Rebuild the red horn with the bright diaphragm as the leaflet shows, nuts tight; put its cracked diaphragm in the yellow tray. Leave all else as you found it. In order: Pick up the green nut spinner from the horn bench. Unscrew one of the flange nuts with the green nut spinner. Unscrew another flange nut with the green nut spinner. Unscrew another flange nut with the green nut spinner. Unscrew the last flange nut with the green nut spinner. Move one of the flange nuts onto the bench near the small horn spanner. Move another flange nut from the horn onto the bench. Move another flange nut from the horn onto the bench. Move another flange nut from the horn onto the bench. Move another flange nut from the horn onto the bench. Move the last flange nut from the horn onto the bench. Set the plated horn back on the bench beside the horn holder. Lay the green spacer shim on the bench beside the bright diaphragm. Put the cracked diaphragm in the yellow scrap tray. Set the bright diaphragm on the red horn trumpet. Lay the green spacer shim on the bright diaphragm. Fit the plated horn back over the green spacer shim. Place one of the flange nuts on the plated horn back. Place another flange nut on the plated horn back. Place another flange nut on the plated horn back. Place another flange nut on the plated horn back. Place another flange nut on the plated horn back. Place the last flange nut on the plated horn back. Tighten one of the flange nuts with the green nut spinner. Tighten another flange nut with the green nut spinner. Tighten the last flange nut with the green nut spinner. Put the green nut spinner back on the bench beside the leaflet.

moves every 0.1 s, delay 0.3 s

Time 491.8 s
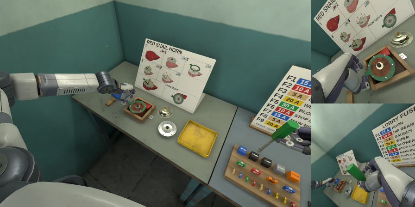C548 R594593306416531545548500588012t515527624i515563625m507545563r490543556l478542551e635553186 L463644388500600500449500414013t517473606i518433608m506456575r490460566l478461559e392561319 E524548

L500502500
hold
L500500500
hold
hold
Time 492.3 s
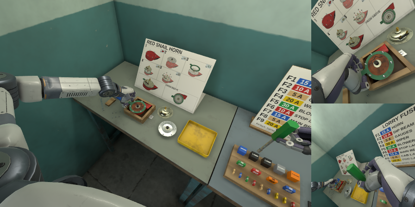C548 R594593306416531545548500588012t515527624i515563625m507545563r490543556l478542551e635553186 L463648388500600500449500414013t517473606i518433608m506456575r490460566l478461559e394563320 E524548

Lt500495500i500505500
hold
Li500505500
Li501505500
Li501505500
Lt501499500i501506499
Lt501497500i500501499
Lt500500499i500502499r500500499
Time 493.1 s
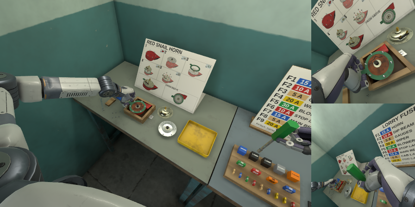C548 R594593306416531545548500588012t515527624i515563625m507545563r490543556l478542551e635553186 L463648388500600500449500414005t517468606i518439608m506456574r490460566l478461559e394563320 E524548

Lt500497498i500504498m500500498r500500498l501500499
Lm500500497r500500497l501500497
Lt501496498m500500497r500500497
Li501505498m500500497r500500497l500500497
Rt501512497 Lt500497498m500500497r500500497
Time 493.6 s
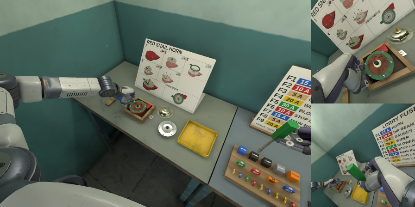C548 R594593306416531545548500588012t515527624i515563625m507545563r490543556l478542551e635553186 L463648388500600500449500414004t517468606i518441608m506456574r490460566l478461559e394563320 E524548

Lm500500497l500499498
hold
Lm500500498r500499498l500499499
L500498500
L500495500
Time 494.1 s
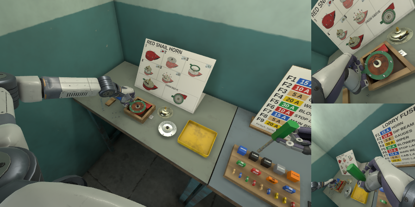C548 R594593306416531545548500588012t515528624i515563625m507545563r490543556l478542551e635553186 L463648388500600500449500414003t518467606i518441608m506456569r490460561l479460555e394563320 E524548

L500492500
L500491500
L500489500
L500489500
L500490499500499500500
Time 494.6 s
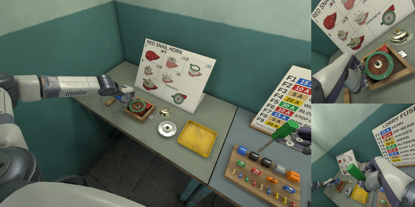C548 R594593306416531545548500588012t515528624i515563625m507545563r490543556l478542551e635553186 L463646388500600500449500414003t518467606i518441608m506456567r490459559l478459554e393562320 E524548

L501492496500497500500
L503491489500491500500
L505490479499484500500
L508492466499477499500
L511495457500473499500
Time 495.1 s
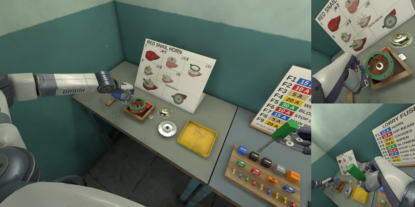C548 R594593306416531545548500588012t515528624i515563625m507545563r490543556l478542551e635553186 L464641387500600500452500412003t518467606i518441608m506456567r490459559l478459554e392560318 E524548

L513498452500471499500e504507503
L514499451500470499500e510509509
L514500450500470499500e516514513
L513501448500469499500e523519516
L512502450500470499500e529523518
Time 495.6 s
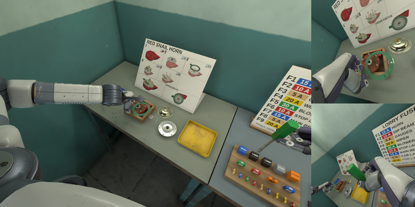C547 R594593306416531545548500588012t515528624i515563625m507545563r490543556l478542551e635553186 L469638367502600500493500400003t517467606i518441608m506456567r490459559l478459554e390562317 E524548

L513504451500470499500e535527519
L512511457499470499500
L510519465499470500500
L507529474500471500500
L505534481500473500500
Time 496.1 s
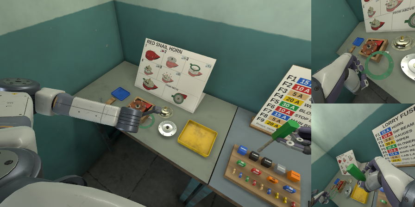C547 R594592306416531545548500588012t515528624i515563625m507545563r490543556l478542551e635553186 L475638342504600503545501411003t517467606i518441609m506456567r490459559l478459554e402572324 E524548

L503532487500478499500
L502526492500484500500e514518496
L501520496500491500500
L500515498
L500510499
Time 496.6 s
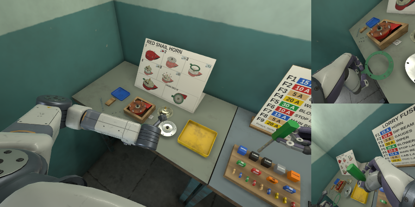C548 R594593306416531545548500588012t515528624i515563625m507545563r490543556l478542551e634553186 L478653331504600505580500440003t517467606i518441609m506456567r490459559l478459554e417589325 E524548

L500506500
hold
hold
hold
Lt500498499i501503499
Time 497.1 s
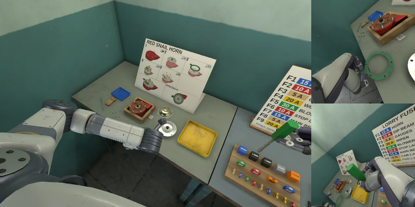C548 R594593306416531545548500588012t515528624i515563625m507545563r490543556l478542551e635553186 L478659331503600506583501445003t517467606i518441609m506456567r490459559l478459554e419593324 E524548

Lt500499500i500501500
Lt500502500i500498500
Rt500513497 Lt500505501i499495500
Lt500508501i499491499m500500502r500500502l500500501
Lt500504499i499494499m500500504l500501503
Lt500501499m500500505l500501504
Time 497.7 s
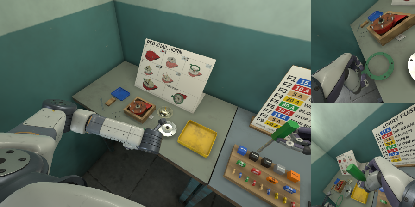C548 R594593306416531545548500588012t515528624i515563625m507545563r490543556l478542551e635553186 L478659331503600505583500444005t517468607i518440609m506456567r490459559l478459554e419593324 E524548

Lm500500504r500500502l501501503
Lm500500503l501501502
Lm500500502r500500502
Lr500500502l500500501
Ll500500501
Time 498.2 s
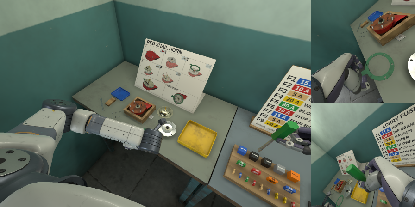C548 R594593306416531545548500588011t514528624i515564625m507545563r490543556l478542551e635553186 L478659331503600505583500444013t517473606i517433608m506457573r490459563l479461558e419593324 E524548

Rt503513497i502488497 L500499500r500500502
L500498500
L500494500
L500488500
L500481500e501485510
L500473500e504471519
L500468500e506464522
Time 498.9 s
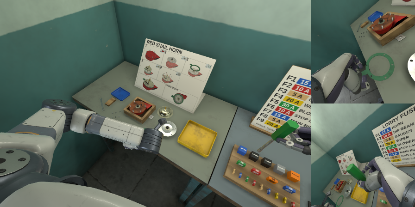C548 R594593306416531545548500588011t515528624i515564625m507545563r490543556l478542551e635553186 L478658330503600505583500444013t517473606i517433608m506457574r490459565l479461559e419593324 E524548

L500465500e506461521
L499469500e505466516
L499477500e504475510
L500487500e502487505
L500495500e502494502
